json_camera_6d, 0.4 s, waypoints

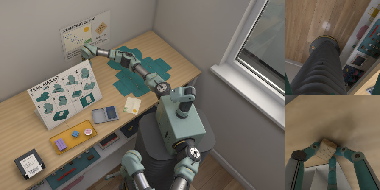R -431 -141 1919, -26 68 68, 95 30 6, 29, tips 0 -40 153, 13 5 147, -11 6 147. L -75 436 1364, -11 60 80, -99 1 -14, 142, tips 0 109 127, 95 -55 129, -95 -55 129. Base. Camera 2360, 11 -60 -79
{"right": {"position": [-0.431, -0.141, 1.919], "rotation": [0.164, -0.667, 0.727, 0.952, 0.299, 0.059], "gripper": 0.029, "thumb": [0.000, -0.040, 0.153], "index": [0.013, 0.005, 0.147], "middle": [-0.011, 0.006, 0.147]}, "left": {"position": [-0.075, 0.436, 1.364], "rotation": [0.086, 0.803, -0.590, -0.991, 0.005, -0.137], "gripper": 0.142, "thumb": [0.000, 0.109, 0.127], "index": [0.095, -0.055, 0.129], "middle": [-0.095, -0.055, 0.129]}, "base": [0.000, 0.000, 0.000]}

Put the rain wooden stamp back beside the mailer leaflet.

{"right": {"position": [-0.432, -0.141, 1.919], "rotation": [0.163, -0.667, 0.727, 0.952, 0.299, 0.060], "gripper": 0.046, "thumb": [0.000, -0.065, 0.150], "index": [0.009, 0.010, 0.146], "middle": [-0.012, 0.008, 0.147]}, "left": {"position": [-0.075, 0.436, 1.364], "rotation": [0.086, 0.803, -0.590, -0.991, 0.005, -0.136], "gripper": 0.142, "thumb": [0.000, 0.109, 0.127], "index": [0.095, -0.055, 0.129], "middle": [-0.096, -0.055, 0.129]}, "base": [0.000, 0.000, 0.000]}
